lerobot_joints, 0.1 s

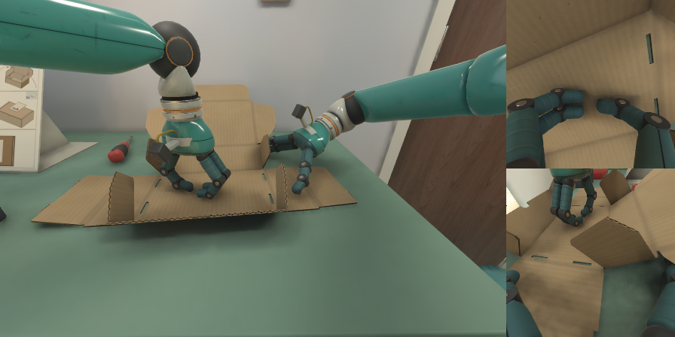R joints 77 37 -62 38 138 -79 -14, 576 -90 14, -19 85 -50, 98 21 -1, 126, tips 0 -102 126, 12 101 130, -12 102 128. L joints 88 36 -73 82 77 -82 -49, 520 59 -3, 0 -1 -100, 40 92 -1, 15, tips 0 16 125, 12 -16 126, -12 -16 126. Torso joints 435. Base. Head -7 28. Camera 192 -11 220, 88 -10 -47, -12 -99 0
{"right_j1.pos": 77.4, "right_j2.pos": 37.1, "right_j3.pos": -62.3, "right_j4.pos": 37.9, "right_j5.pos": 138.1, "right_j6.pos": -78.7, "right_j7.pos": -14.0, "right_grip.pos": 100, "right_thumb_x.pos": 0.0, "right_thumb_y.pos": -101.8, "right_thumb_z.pos": 126.0, "right_index_x.pos": 11.5, "right_index_y.pos": 100.7, "right_index_z.pos": 129.6, "right_middle_x.pos": -11.5, "right_middle_y.pos": 102.5, "right_middle_z.pos": 128.4, "left_j1.pos": 88.1, "left_j2.pos": 36.3, "left_j3.pos": -72.7, "left_j4.pos": 81.8, "left_j5.pos": 77.1, "left_j6.pos": -82.2, "left_j7.pos": -49.5, "left_grip.pos": 12, "left_thumb_x.pos": 0.0, "left_thumb_y.pos": 16.0, "left_thumb_z.pos": 124.9, "left_index_x.pos": 11.5, "left_index_y.pos": -16.0, "left_index_z.pos": 126.2, "left_middle_x.pos": -11.5, "left_middle_y.pos": -15.7, "left_middle_z.pos": 126.2, "t1.pos": 435.2, "forward.pos": 0.0, "left.pos": 0.0, "turn_left.pos": 0.0, "pan.pos": -6.8, "tilt.pos": 28.0}

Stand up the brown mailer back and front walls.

{"right_j1.pos": 74.4, "right_j2.pos": 41.3, "right_j3.pos": -61.2, "right_j4.pos": 48.2, "right_j5.pos": 137.7, "right_j6.pos": -74.1, "right_j7.pos": -12.6, "right_grip.pos": 100, "right_thumb_x.pos": 0.0, "right_thumb_y.pos": -102.0, "right_thumb_z.pos": 125.8, "right_index_x.pos": 11.5, "right_index_y.pos": 102.3, "right_index_z.pos": 128.2, "right_middle_x.pos": -11.5, "right_middle_y.pos": 102.7, "right_middle_z.pos": 128.2, "left_j1.pos": 87.3, "left_j2.pos": 35.6, "left_j3.pos": -73.6, "left_j4.pos": 80.3, "left_j5.pos": 76.5, "left_j6.pos": -81.5, "left_j7.pos": -50.1, "left_grip.pos": 18, "left_thumb_x.pos": 0.0, "left_thumb_y.pos": 20.2, "left_thumb_z.pos": 129.1, "left_index_x.pos": 11.5, "left_index_y.pos": -19.1, "left_index_z.pos": 130.6, "left_middle_x.pos": -11.5, "left_middle_y.pos": -18.9, "left_middle_z.pos": 130.5, "t1.pos": 434.2, "forward.pos": 0.0, "left.pos": 0.0, "turn_left.pos": 0.0, "pan.pos": -6.8, "tilt.pos": 28.0}
